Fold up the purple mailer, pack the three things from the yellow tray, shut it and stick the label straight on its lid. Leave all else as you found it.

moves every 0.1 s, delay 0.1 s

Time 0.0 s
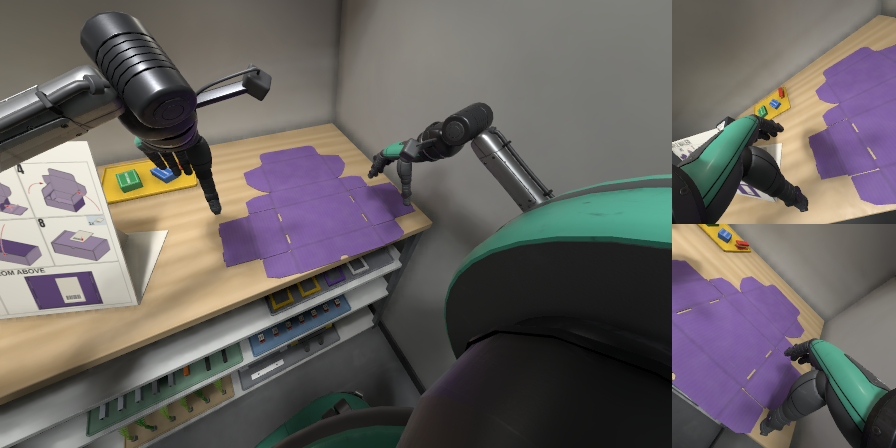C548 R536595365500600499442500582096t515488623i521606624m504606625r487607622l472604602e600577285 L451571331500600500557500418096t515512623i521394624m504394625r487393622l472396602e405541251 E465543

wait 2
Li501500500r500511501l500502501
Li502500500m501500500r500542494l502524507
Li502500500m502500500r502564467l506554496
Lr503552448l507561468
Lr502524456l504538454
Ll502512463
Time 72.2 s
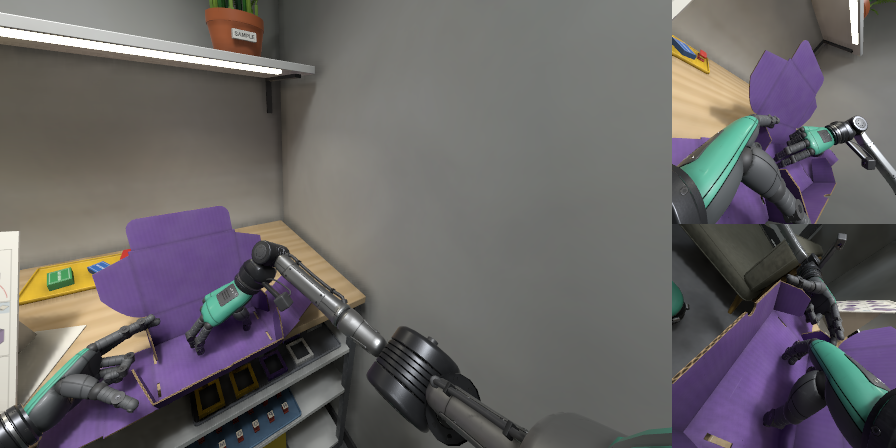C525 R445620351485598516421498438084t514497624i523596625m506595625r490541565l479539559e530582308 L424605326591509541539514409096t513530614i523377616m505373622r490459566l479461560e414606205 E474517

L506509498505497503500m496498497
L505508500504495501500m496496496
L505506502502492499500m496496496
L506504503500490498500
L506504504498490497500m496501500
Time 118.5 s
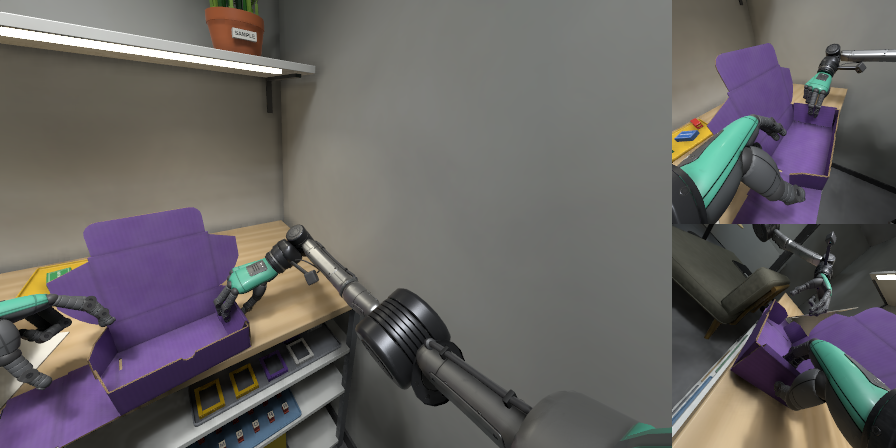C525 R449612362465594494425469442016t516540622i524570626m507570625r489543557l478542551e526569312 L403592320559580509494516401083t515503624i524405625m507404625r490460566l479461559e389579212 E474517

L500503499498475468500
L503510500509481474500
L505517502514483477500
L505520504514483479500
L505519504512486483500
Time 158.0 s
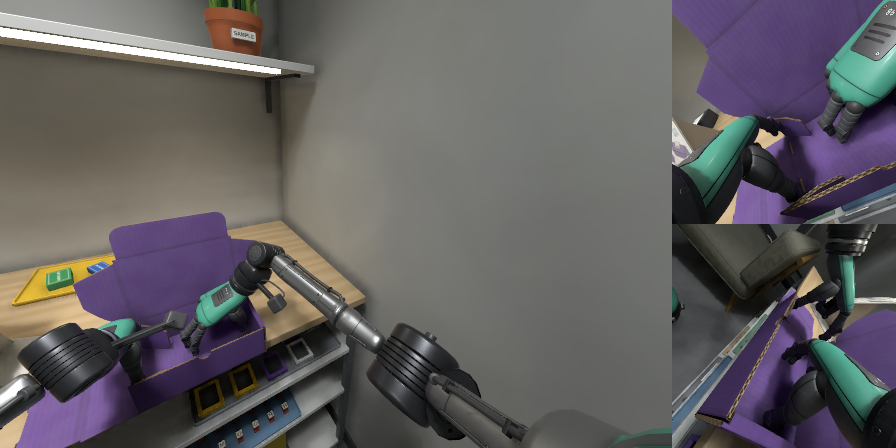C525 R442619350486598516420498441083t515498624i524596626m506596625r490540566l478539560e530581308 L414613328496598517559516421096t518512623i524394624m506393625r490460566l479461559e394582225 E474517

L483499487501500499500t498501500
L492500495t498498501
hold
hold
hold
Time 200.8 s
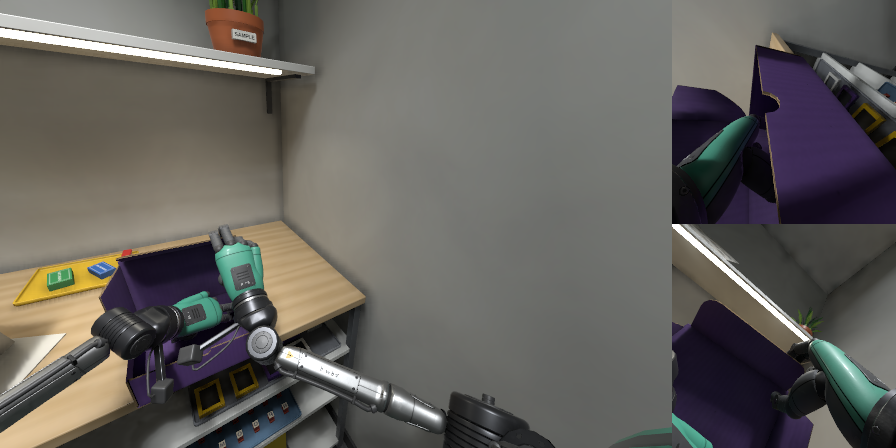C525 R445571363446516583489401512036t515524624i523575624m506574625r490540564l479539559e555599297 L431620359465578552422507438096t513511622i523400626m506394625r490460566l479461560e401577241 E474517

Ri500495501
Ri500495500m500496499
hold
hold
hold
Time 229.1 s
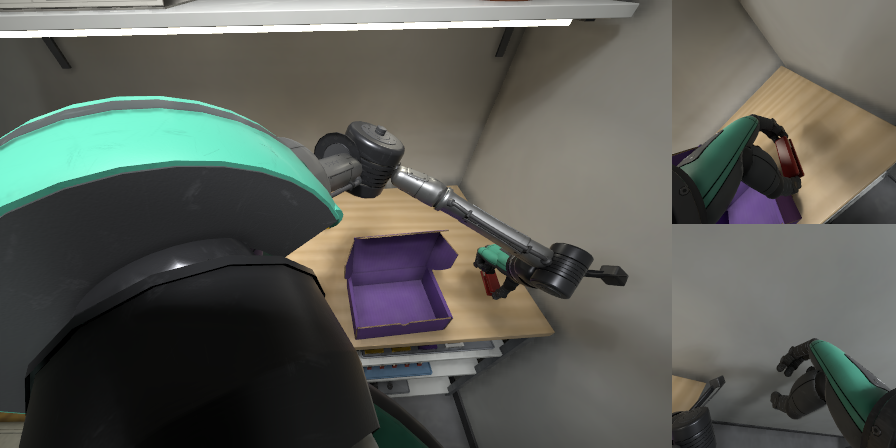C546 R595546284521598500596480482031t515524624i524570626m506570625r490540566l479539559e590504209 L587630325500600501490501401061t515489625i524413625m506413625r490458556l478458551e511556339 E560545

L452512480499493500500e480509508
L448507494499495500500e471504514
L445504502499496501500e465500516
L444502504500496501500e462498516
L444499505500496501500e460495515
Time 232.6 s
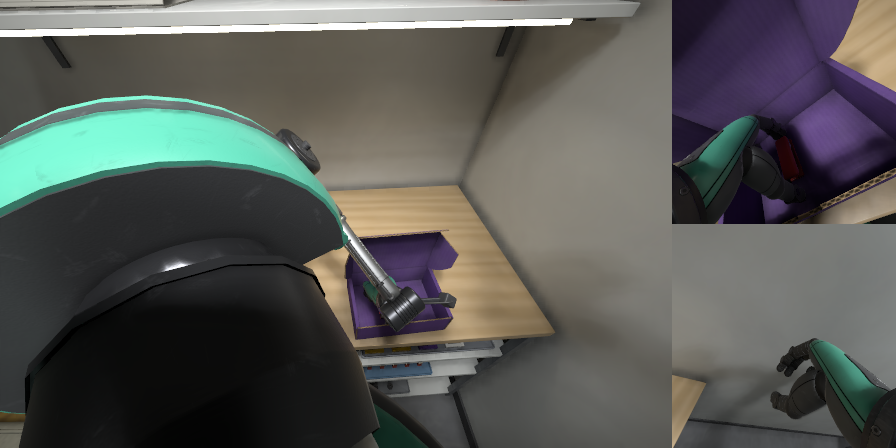C546 R595545283521598500596480482031t515524624i524570626m506570625r490540566l479539559e591504208 L530658328500600500510500400086t515503625i524403625m506402625r490460562l479461556e477563347 E560545

L499487500r500500502
L498475499r500500502l500500502
L498468498500499500500r500500502
L498465497r500500502l501500502e493484505
L500462491
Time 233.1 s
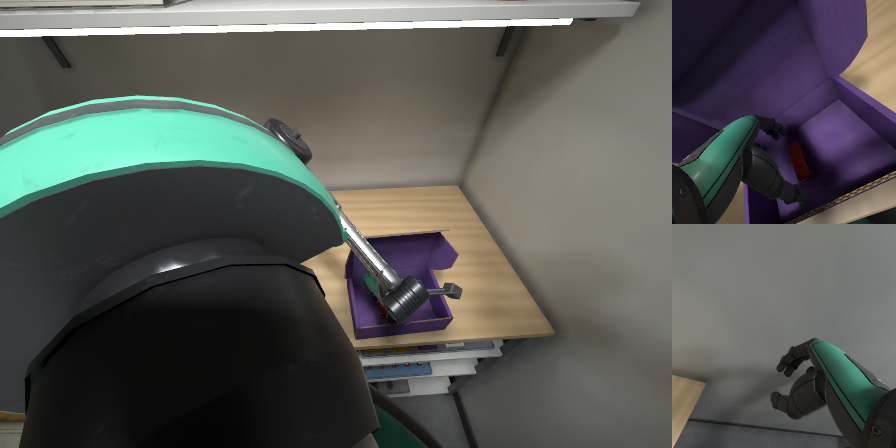C546 R595545283521598500596480482031t515524624i524570626m506570625r490540566l479539559e591504208 L530647328501600500511500401086t515504625i524403625m506402625r490460565l478461559e474559348 E560545

L504462485
L513475483500502501500
L525491484500504501500
L544499488500504500500
L561501492500505500500e550508490
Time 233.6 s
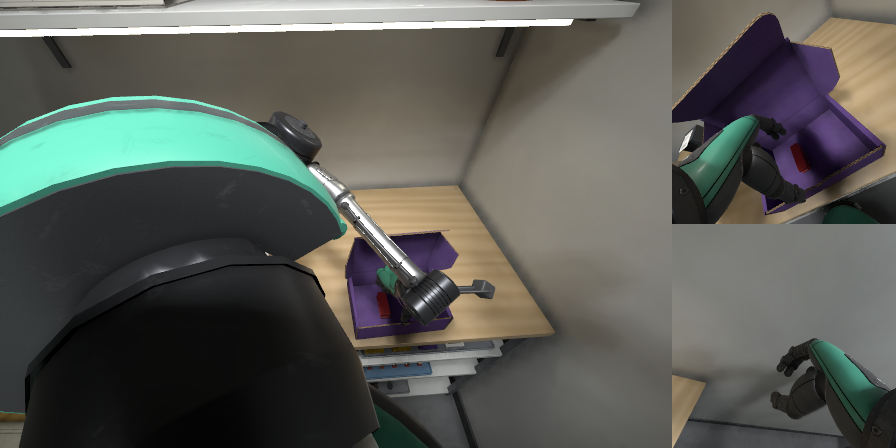C546 R595545283521598500596479482031t515524624i524570626m506570625r490540566l479539559e591504208 L537634321500600500507500400086t515504625i524403625m506402625r490460566l479461560e478557349 E560545

L567500494500505500500e552505486
L565499495500505500500e547504484
L562496497500505500500e542502482
L559494502500505499500e537499483
L555488516500507499500e526492489
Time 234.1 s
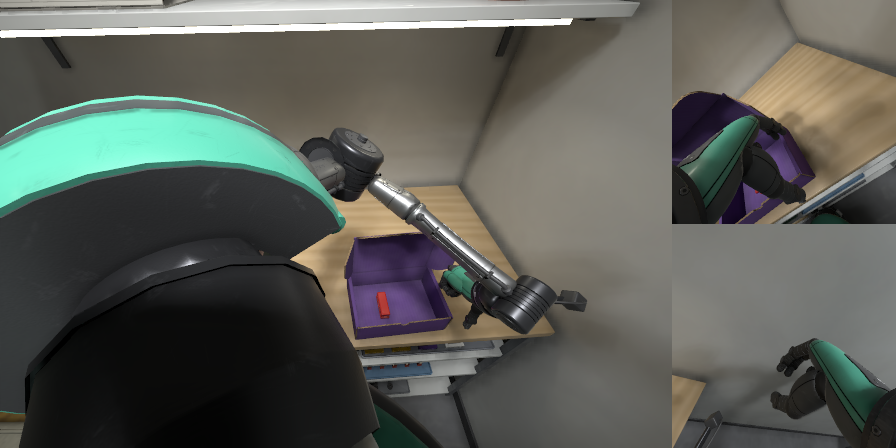C546 R595545283521598500596479482031t515524624i524570626m506570625r490540566l479539559e591505208 L572633318499600500498500400086t515504625i524403625m506402625r490460566l479461560e504560341 E560545

L547484532500509499500e513488497
L530479547500511499500e496483508
L512479556500511499500e479482517
L496479563500511499500e468483521
L484481566501510499500e459483522
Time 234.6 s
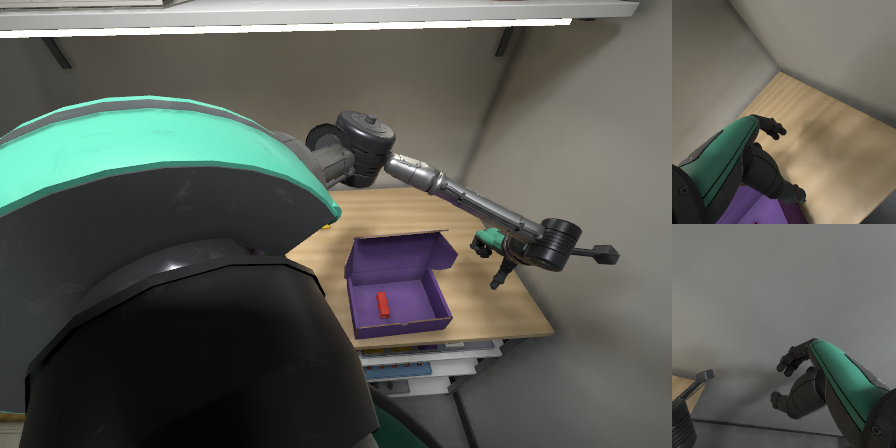C546 R595545283521598500596480482031t515524624i524570626m506570625r490540566l479539559e590504208 L589624339499600500480499402086t515504625i524403625m506402625r490460566l479461560e508553342 E560545

L476488560501507499500e458487518
L469495552500504499500e459492514
L458498545e451491512
L446500541
L440499537
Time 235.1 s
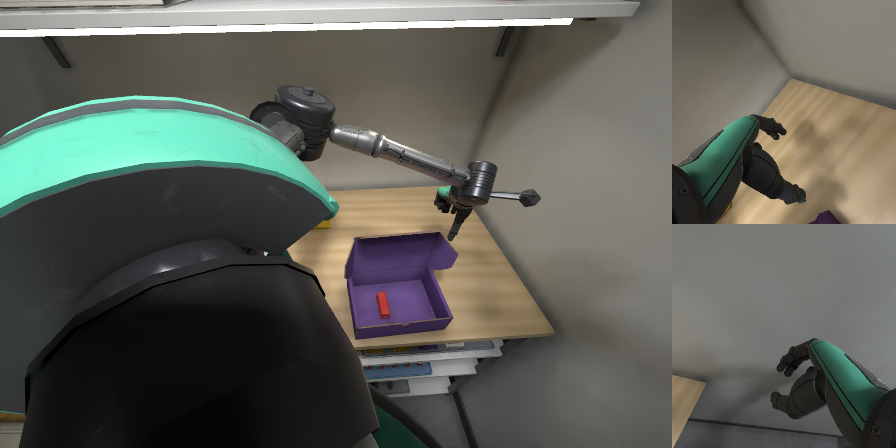C546 R595545283521598500596480482031t515524624i524570626m506570625r490540566l479539559e591504208 L572620369500600500471500404086t515504625i524403625m506402625r490460566l479461560e485546351 E560545

L438500534500498500500
L439502533500492500500
L440505532500486501500
L441509530500484501500
L440513529500483500500
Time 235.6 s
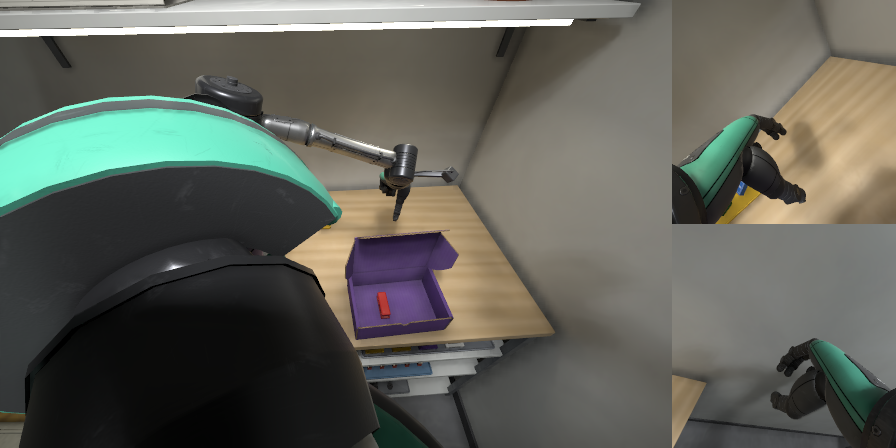C546 R595545283521598500596480482031t515524624i524570626m506570625r490540566l479539559e591504208 L539621388500600500485500401086t515504625i524403625m506402625r490460566l479461560e457542350 E560545

L439516528500482500500
L440517528500483500500
L443517527500483500500
L446517527500483501500
L450517527500483501500
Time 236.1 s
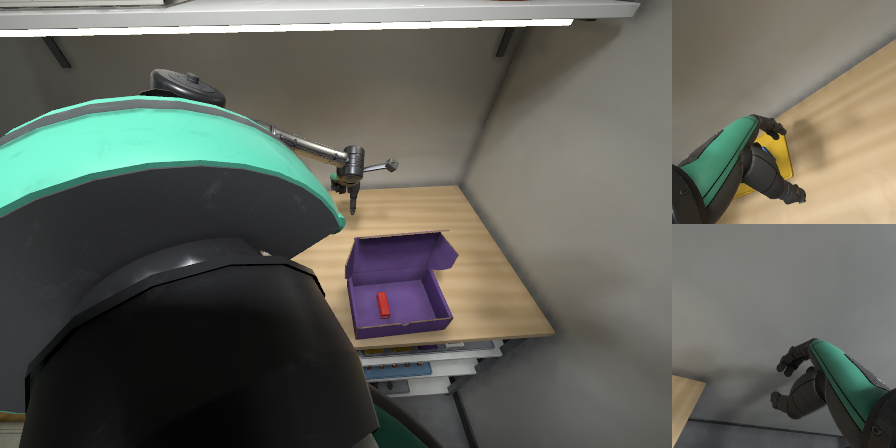C546 R595545283521598500596480482031t515524624i524570626m506570625r490540566l479539559e591504208 L507630403500600500517500401086t515504625i524403625m506402625r490460566l479461560e444540346 E560545

L453517527500484500500
L455518526500484500500
L457519525501484500500
L460520525501484500500
L464518523500485501500
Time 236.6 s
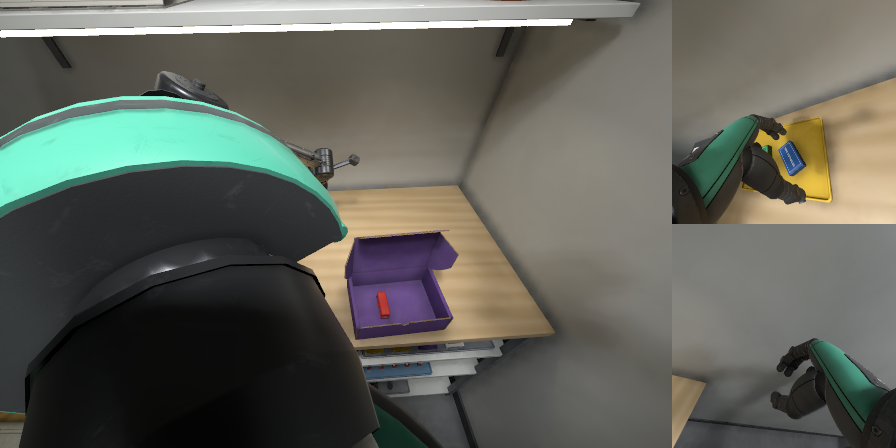C546 R595545283521598500596480482031t515524624i524570626m506570625r490540566l479539559e591504208 L482641418500600500546500411086t515504625i524403625m506402625r490460566l479461560e444541346 E560545

L479511514500491501500
L493503505
hold
hold
hold
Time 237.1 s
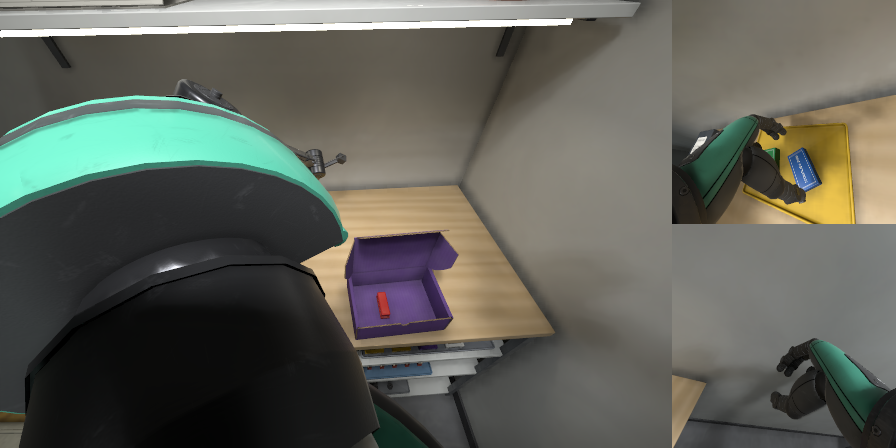C546 R595545283521598500596480482031t515524624i524570626m506570625r490540566l479539559e591504208 L474645423500600500556500417086t515504625i524403625m506402625r490460566l479461560e447544347 E560545

hold
L499509496500502500500t500496500i500505500m500505500
L498518493500503500500
L499521495
L500520498
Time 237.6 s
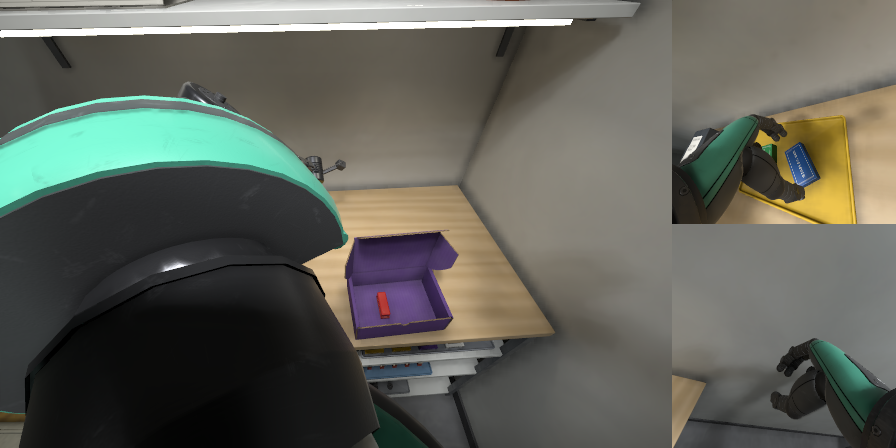C546 R595545283521598500596480482031t515524624i524570626m506570625r490540566l479539559e591504208 L473650421500600500553500415078t515500625i524407625m506407625r490460566l479461560e448545347 E560545

L500520499t500494500i500503500m500504500r500500499l500500499
L500519500t500500499i500501500m500501500r499500500l500500499
L500511500t500495500i500503500m500503500r500500499
L500503500t500502500i500498500m500498500r500500501l500500501
hold
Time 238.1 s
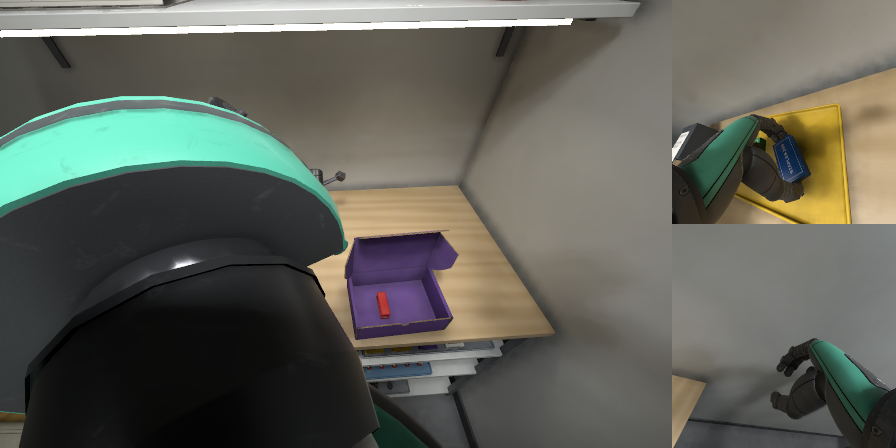C546 R595545283521598500596480482031t515524624i524570626m506570625r490540566l479539559e591504208 L473658421500600500553500415072t515497624i524410625m506410625r490460565l479461559e453550348 E560545

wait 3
Lt500496500i500505500m500505500
hold
Lt500496500m500505500
Lt500496500i500505500m500505500
Lt500496500i500505500m500505500
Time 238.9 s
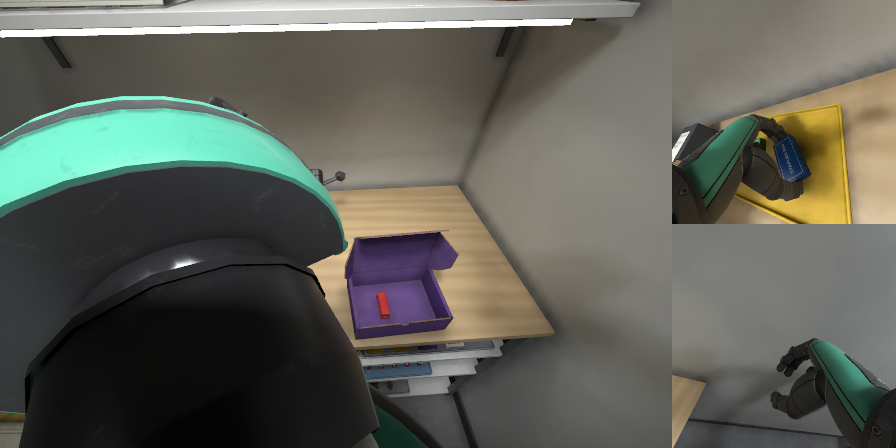C546 R595545283521598500596480482031t515524624i524570626m506570625r490540566l479539559e591504208 L473658421500600500553500415068t515495625i524412625m506413625r490460566l479461560e453550348 E560545

L500500500t500501500m500501500
Lt500495500i500501500m500501500r500500499l500500499
Lt500489500i500503500m500503500r500500497l500500497
Lt501483499i499505500m500506499l501500497
Lt501485500m500507499r500500497
Lt501485499i499508500m500509499r500500497l501499497
Lr500500497
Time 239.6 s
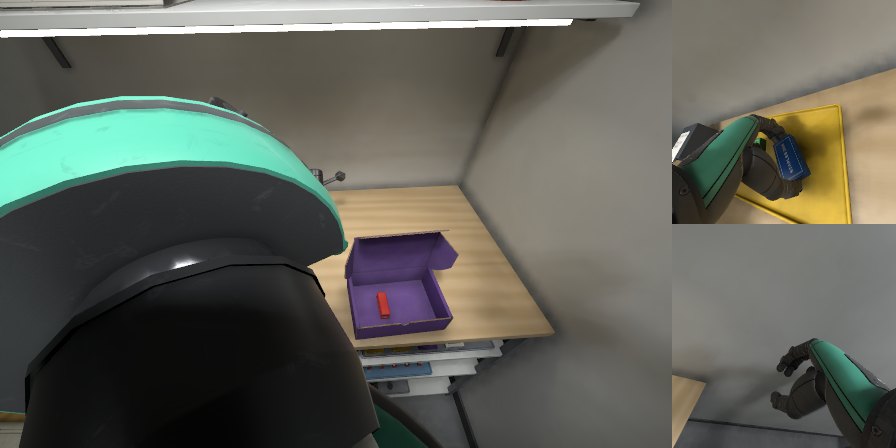C546 R595545283521598500596480482031t515524624i524570626m506570625r490540566l479539559e591504208 L473658421500600500553500415063t515492624i523414625m506415625r490460563l479461557e453550348 E560545

Lr500500497
Lr500500497l500500498
L500496500
L500490500r500499497l500500498
L500480500
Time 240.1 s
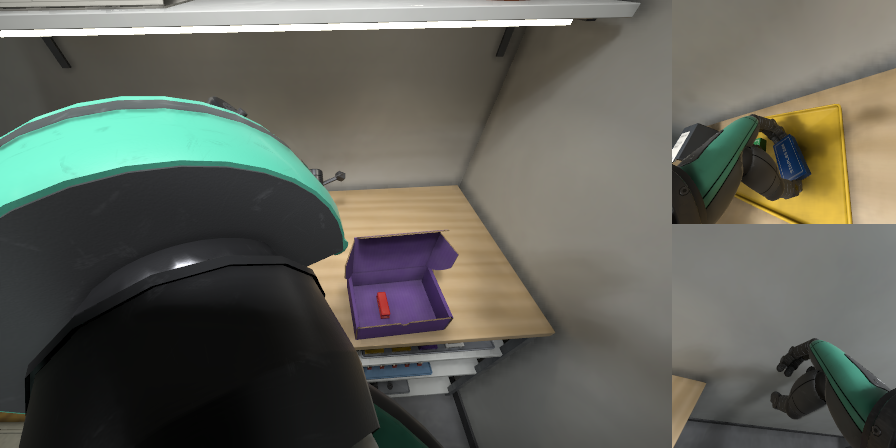C546 R595545283521598500596480482031t515524624i524570626m506570625r490540566l479539559e591504208 L473658421500600500553500415063t515493624i523415626m506415625r490460559l479460554e453550348 E560545

L500471499
L500473499r499499499l500499499
L500486499
hold
Lr500499499l500499499
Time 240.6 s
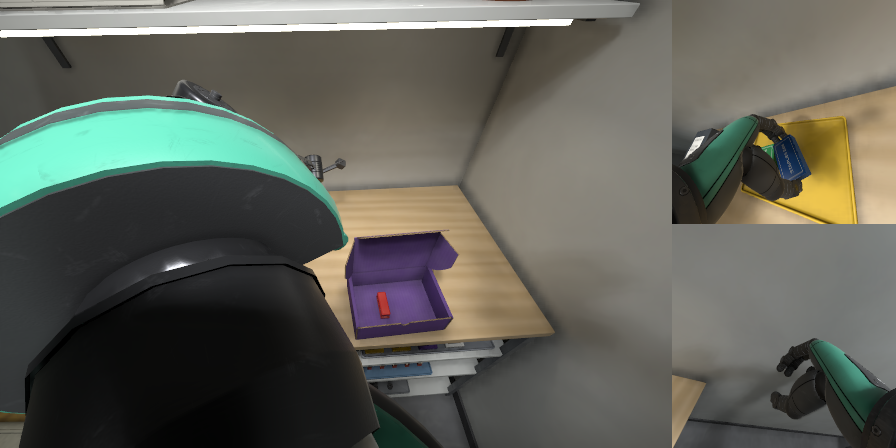C546 R595545283521598500596479482031t515524624i524570626m506570625r490540566l479539559e591504209 L473647421500600500553500415063t515493624i523415626m506415625r490459557l478459552e447544347 E560545

hold
L509494495500504500500
L524483487500509500500
L536476480500513500500
L542475477500515500500
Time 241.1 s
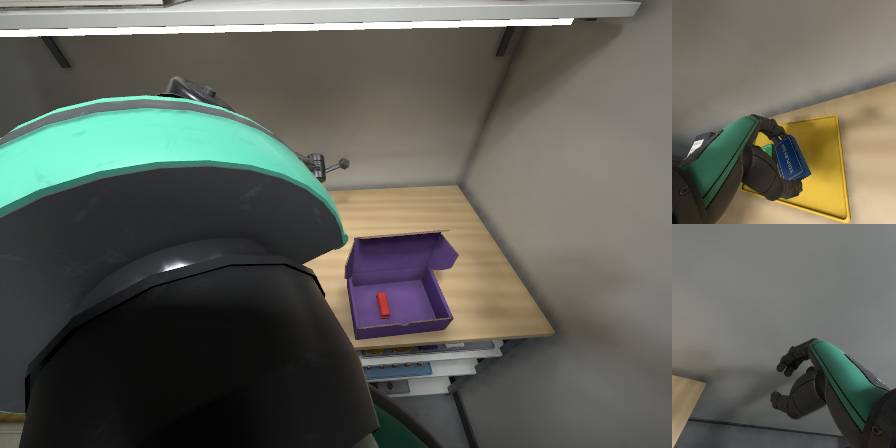C546 R595545283521598500596479482031t515524624i524570626m506570625r490540566l479539559e591504208 L478644418500600500548500412063t515493624i523415626m506415625r490458556l478458551e445542346 E560545

L544477476500515500500
L546479477500514500500
L549481476499515500500
L552481475499517499500
L555481474500517499500
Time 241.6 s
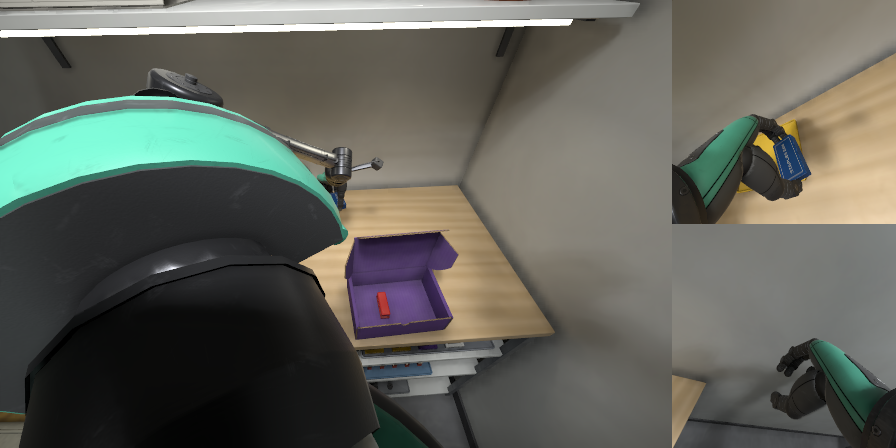C546 R595545283521598500596479482031t515524624i524570626m506570625r490540566l479539559e591504208 L503632405499600500522500402063t515493624i523415626m506415625r490458556l478458551e443540345 E560545

L558482472500517500500
L561483471500517500500
L562484471500517500500e527506509
L561488470500517500500
L560491469500517500500
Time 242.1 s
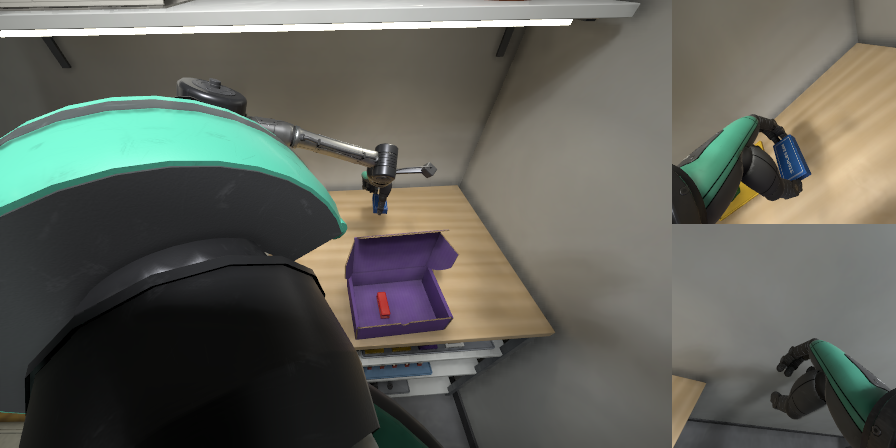C546 R595545283521598500596479482031t515524624i524570626m506570625r490540566l479539559e591504208 L534622390500600500490500401063t515493624i523415626m506415625r490458556l478458551e453543349 E560545

L559496467499513500500
L561497466500507499500
L562499464e555511500
L561500462e559509495
L553500459500499500500
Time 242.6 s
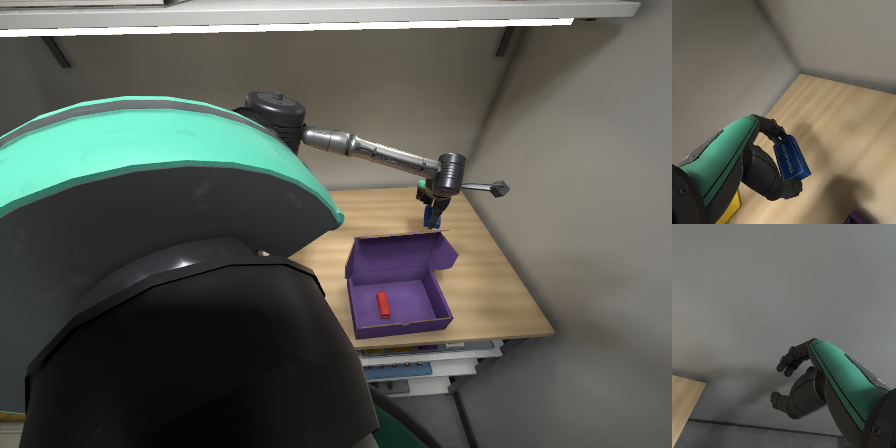C546 R595545283521598500596479482031t515524624i524570626m506570625r490540566l479539559e591504208 L568620372500600500471500404063t515493624i523415626m506415625r490458556l478458551e477548351 E560545

L540500454500498500500
L527505448500496500500
L520511442500493499500e538513483
L513516441500491499500e535514481
L505518444500491500500e530516480
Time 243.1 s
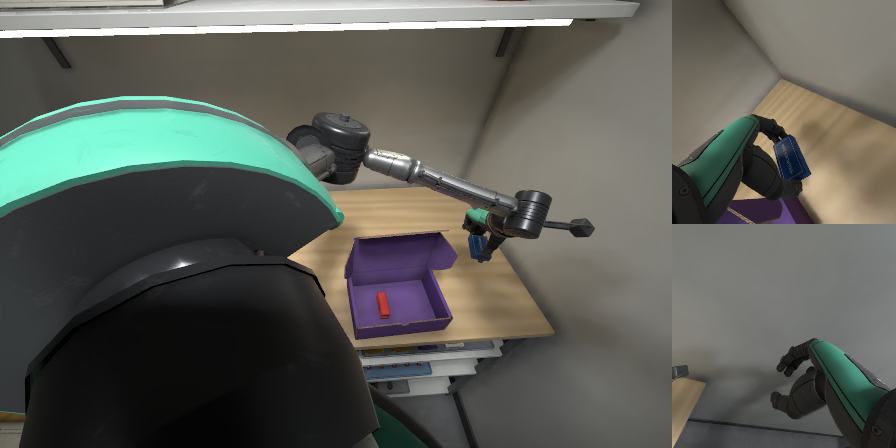C546 R595545283521598500596479482031t515524624i524570626m506570625r490540566l479539559e591504208 L588622345500600500477500403063t515493624i523415626m506415625r490458556l478458551e502555344 E560545

L491519449500490500500e518517484
L473519454500490500500e504517491
L459516466500491500500e490514500
L451512483499493500500e477509508
L448508500499493501500t499485500i500507500r500499500e468503514
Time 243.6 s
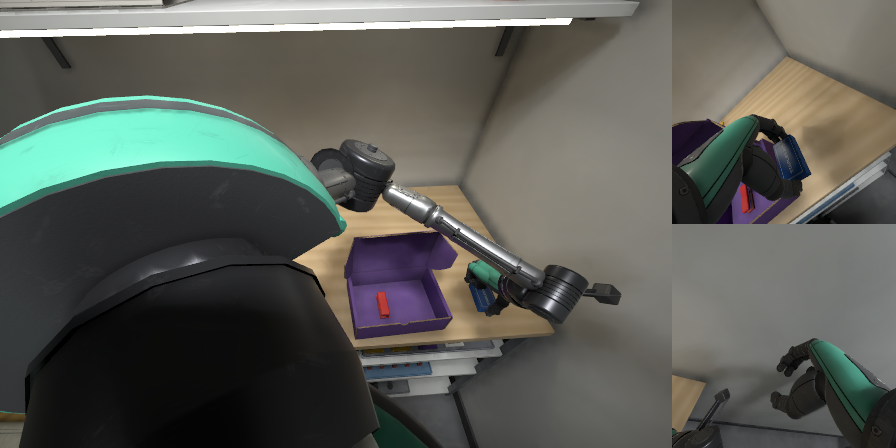C546 R595545283521598500596480482031t515524624i524570626m506570625r490540566l479539559e590504209 L579632319501600501495501400063t515493624i523415626m506415625r490458556l478458551e507563338 E560545

L449504512499492501500e463498516
L457504520500492501500e465496515
L471505525500493501500e472495511
L483514524500496501500t501484499e481498506
L493525519500498500500
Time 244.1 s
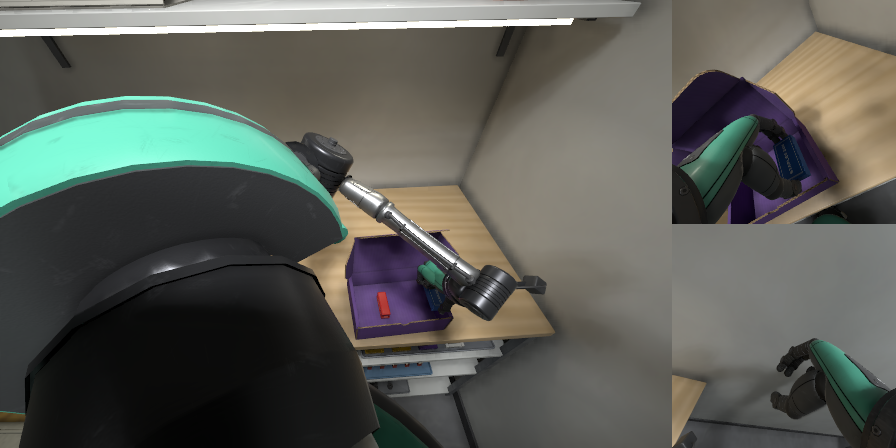C546 R595545283521598500596480482031t515524624i524570626m506570625r490540566l479539559e591504208 L556636325500600500509500400063t514493625i524416626m506415625r490457556l478458551e491563345 E560545

L498531512
L500529505
L500525502
L499523501t502485499
L499521500
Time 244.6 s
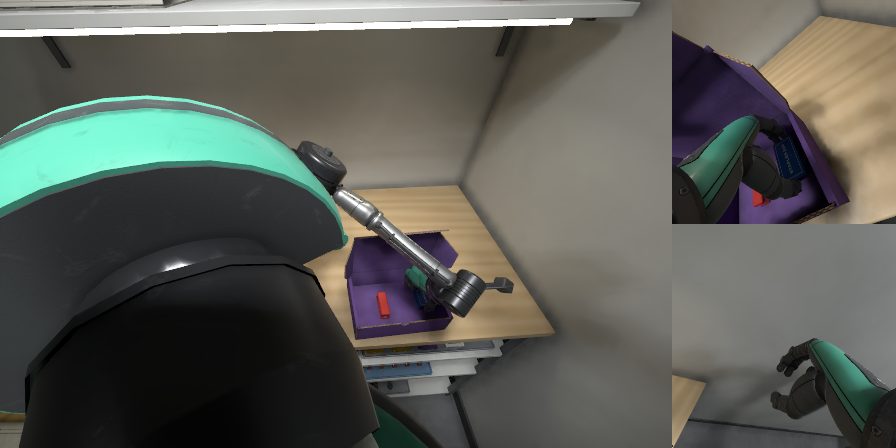C546 R595545283521598500596480482031t515524624i524570626m506570625r490540566l479539559e591504208 L554650331500600500511500401062t514493625i524415626m506415625r490457556l478458551e489567343 E560545

L500519500e505506495
L500514500e505503497
hold
hold
hold
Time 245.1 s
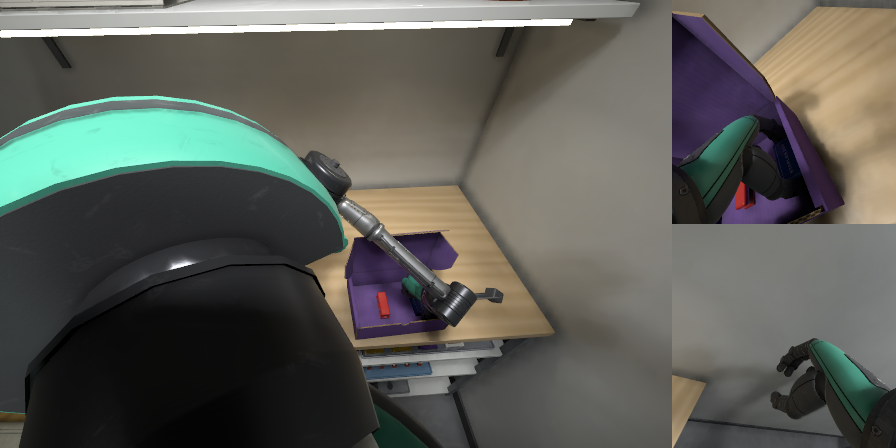C546 R595545283521598500596480482031t515524624i524570626m506570625r490540566l479539559e591504208 L554659331500600501511501401063t515493625i524415626m506415625r490457556l478458551e491570342 E560545

hold
Lt501492500i500504500m500504500
Lt499500500i500500501m500501500
Lt500501500i500499500m500499500
Lt500501500i500498500m500498500
Lt500502500i500498500m500498500
Lt500502500i500497500m500497500
Lt500508500i500492500m500491500r500502503l500501503
Lt500509500i500490500m500489500r500503504
Lr500502506l501502506
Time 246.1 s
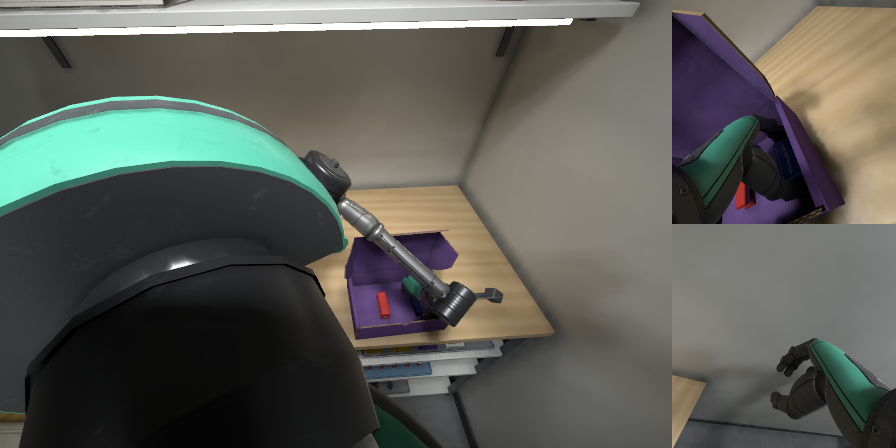C546 R595545283521598500596480482031t515524624i524570626m506570625r490540566l479539559e591504208 L554659331500600500511500401073t515498625i524410626m506410626r490458557l478459551e491570341 E560545

hold
Ll500500503
Li500500499r500500502l500500502
L500492500r500500502l500500502
L500479500r500500502
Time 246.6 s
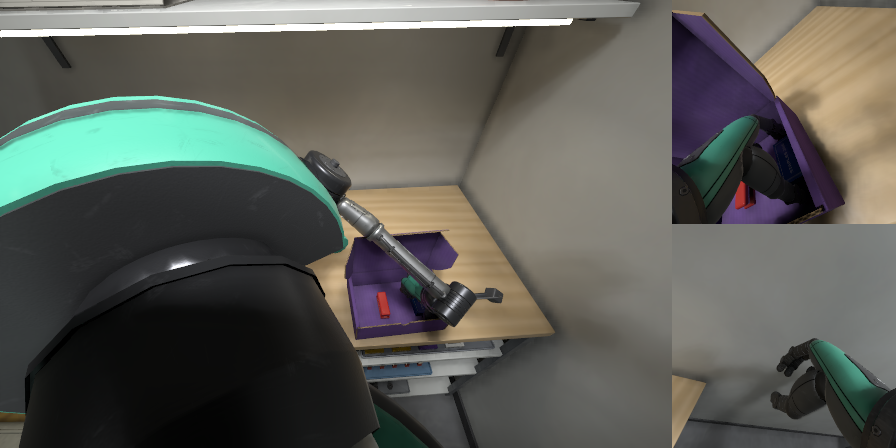C546 R595545283521598500596480482031t515524624i524570626m506570625r490540566l479539559e591504208 L554659331500600500511500401088t515505625i524402626m506401626r490460563l478460557e491570341 E560545

L500469500r500500502
L500466499
L500464494
L501461486e502487505
L512468478500503501500
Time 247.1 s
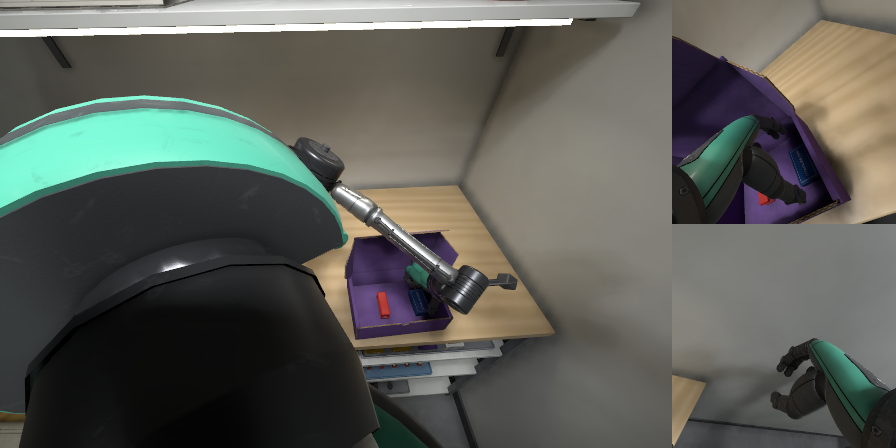C546 R595545283521598500596480482031t515524624i524570626m506570625r490540566l479539559e591504208 L554643330501600501511500401088t515505625i524402625m506401626r490460566l478461559e488565345 E560545

L530483471500507501500
L546494474500509500500
L556495485500508500500e542501482
L558490503500508500500e536493486
L554484524500510500500e523487494
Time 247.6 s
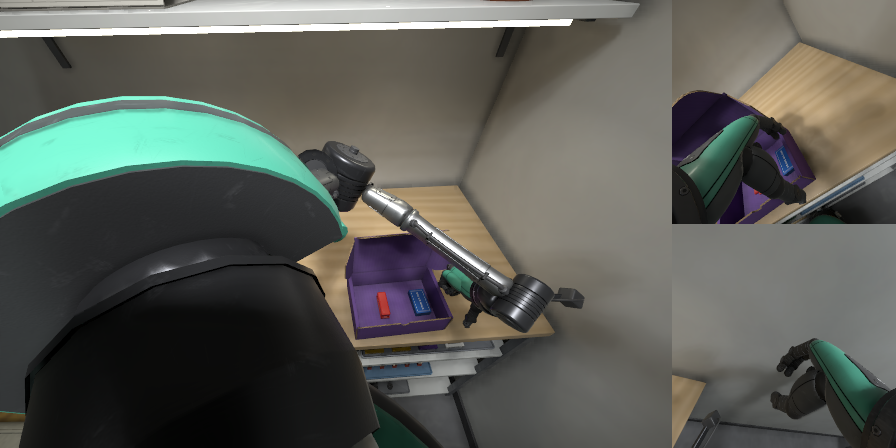C546 R595545283521598500596479482031t515524624i524570626m506570625r490540566l479539559e591504209 L572634319500600501499501400088t515505625i524402625m506401626r490460566l478461559e504565340 E560545

L539481542500511499500e505483505
L519478554500512499500
L501478562500511499500
L488480567500510499500
L478485564500509499500e458484520
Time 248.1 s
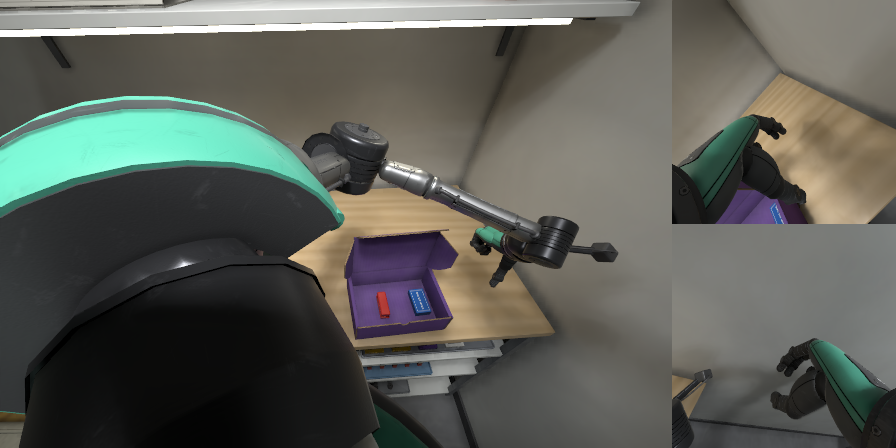C546 R595545283521598500596480482031t515524624i524570626m506570625r490540566l479539559e591504208 L589624341499600500480500402088t515505625i524402625m506401626r490460566l478461559e504556343 E560545

L470493556e458486516
L460498549500502500500e455490512
L447500543e446490510
L439499539e441487506
L436500535500499500500e442487501
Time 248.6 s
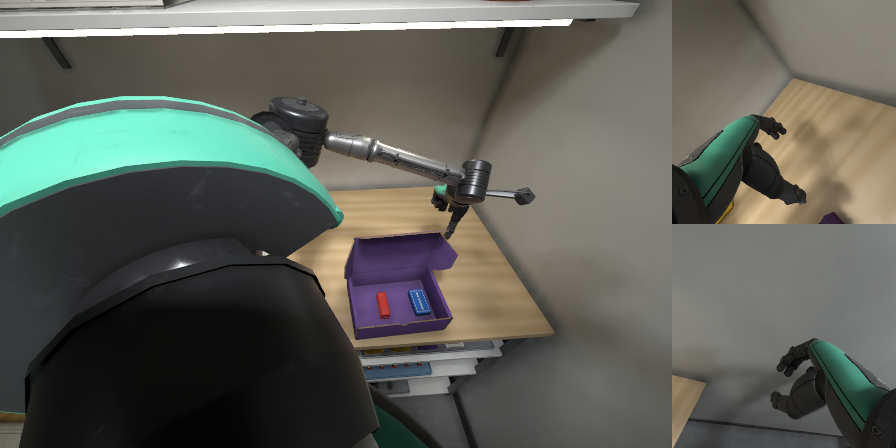C546 R595546283521598500596480482031t515524624i524570626m506570625r490540566l479539559e591504208 L570620371500600500471500404088t515505625i524402625m506401626r490460566l478461559e479549351 E560545

L437500532500496500500e446487496
L438504529500493500500e453488493
L439507528500491500500
L437510527500491500500
L435513525500491500500
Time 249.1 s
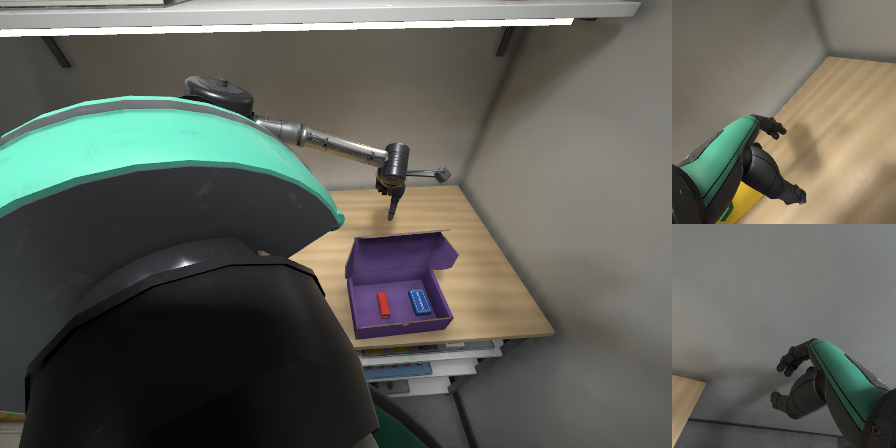C546 R595545283521598500596480482031t515524624i524570626m506570625r490540566l479539559e591504208 L536621388500600500480500402088t515505625i524402625m506401626r490460566l478461559e452542349 E560545

L435514524500490500500
L436515523500490500500
L438516522500491500500
L441516522500491500500
L444515522500491501500
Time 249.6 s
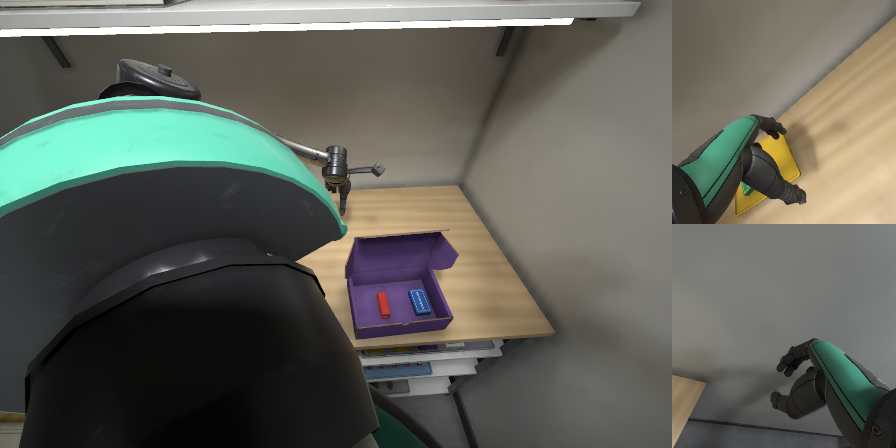C546 R595545283521598500596480482031t515524624i524570626m506570625r490540566l479539559e591504208 L501629402500600500497500400088t515505625i524402625m506401626r490460566l478461559e436536342 E560545

L447514521500492501500
L449514521500493500500
L449514521500492500500
L451515520500492500500
L454516519500493500500
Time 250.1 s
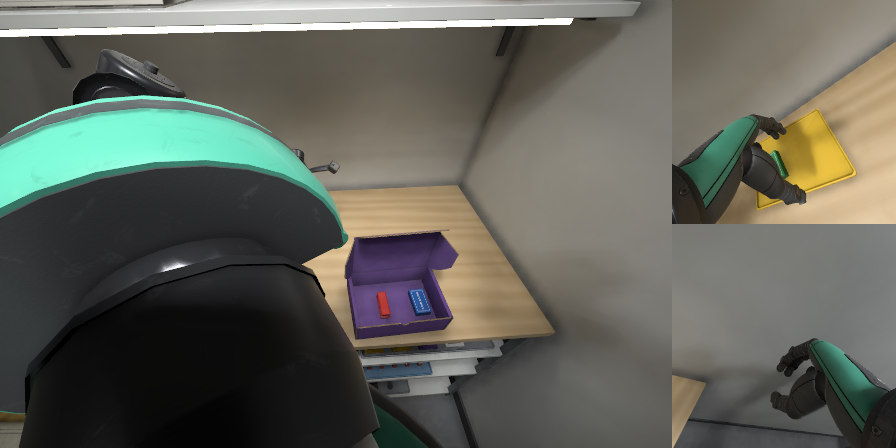C546 R595545283521598500596480482031t515524624i524570626m506570625r490540566l479539559e591504208 L472638413500600500512500401088t515505625i524402625m506401626r490460566l478461559e432534339 E560545

L455516518501493500500
L466512514501494500500
L484505507
hold
hold
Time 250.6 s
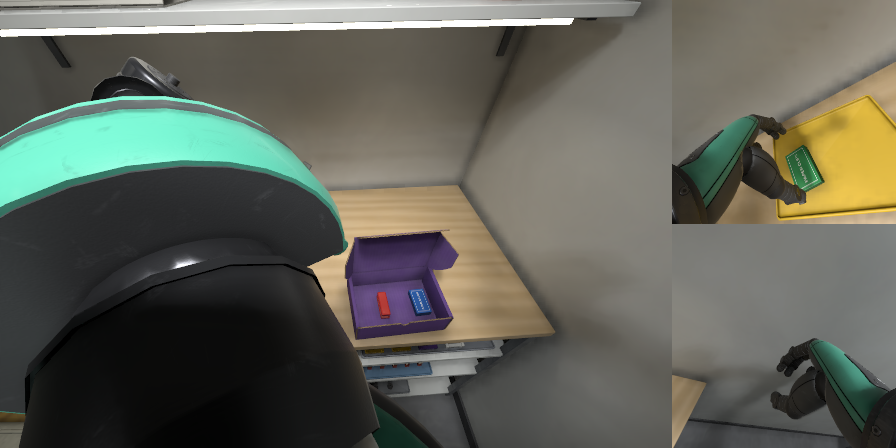C546 R595545283521598500596479482031t515524624i524570626m506570625r490540566l479539559e591504208 L453645421501600500523500403088t515505625i524402625m506401626r490460566l478461559e435536341 E560545

hold
hold
L499509497t500495500i499505500m500505500
L498518495
L498522496i500504500
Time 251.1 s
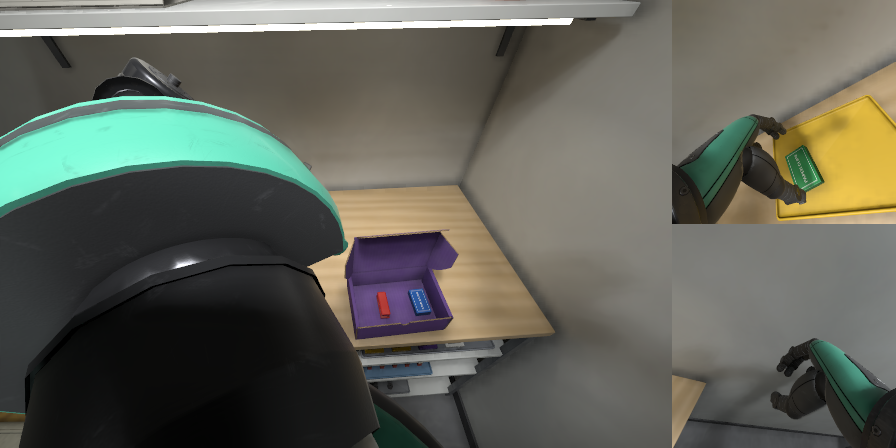C546 R595545283521598500596480482031t515524624i524570626m506570625r490540566l479539559e591504208 L452646421501600500523500403086t515504625i524403625m506402626r490460566l478461559e435537341 E560545

L500521499t500497501i500503501
L500520500t500499500i500500501
L500518500
L500511500500500501500i500499500
hold
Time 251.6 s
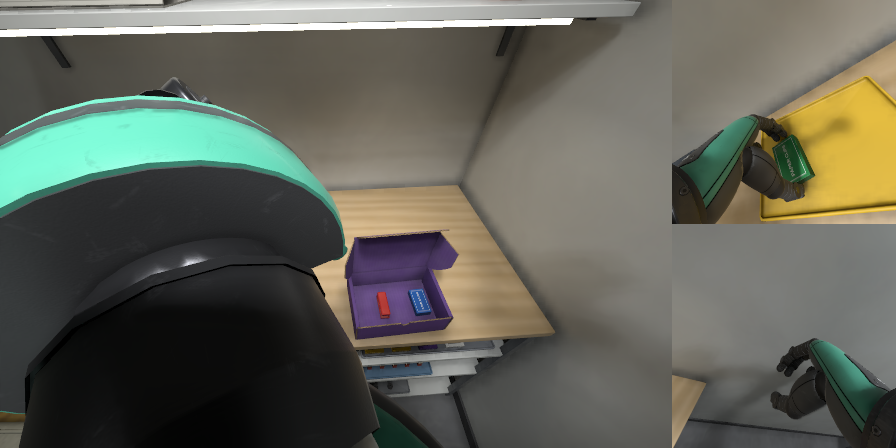C546 R595545283521598500596480482031t515524624i524570626m506570625r490540566l479539559e591504208 L452657420501600500523500403078t515499625i524407626m506406626r490460566l478461559e441543344 E560545

Lt500501500
hold
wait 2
L500500500t500496500i500503500m500505500
hold
Lm500505500
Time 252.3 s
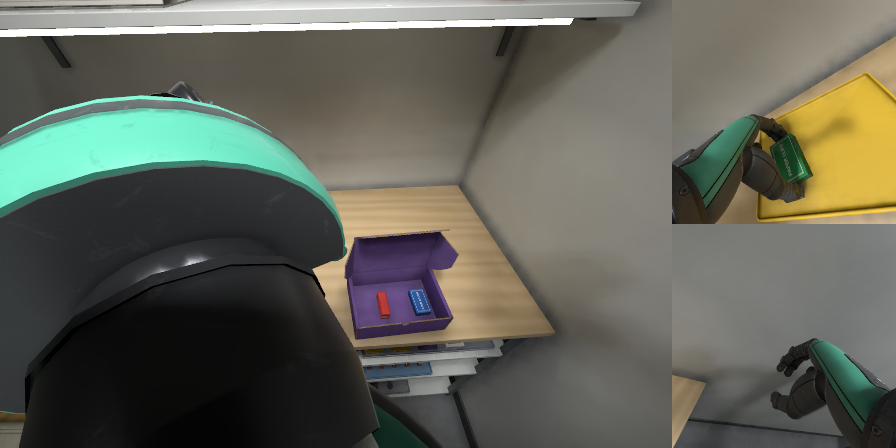C546 R595545283521598500596480482031t515524624i524570626m506570625r490540566l479539559e591504208 L452658420500600500523500403075t515498625i524408626m506409626r490460566l478461559e442544345 E560545

Lt500497500i500503500m500505500
Lt500496500m500505500
Li500503500m500505500
Lt500502500i500503500m500499500
Lm500499500
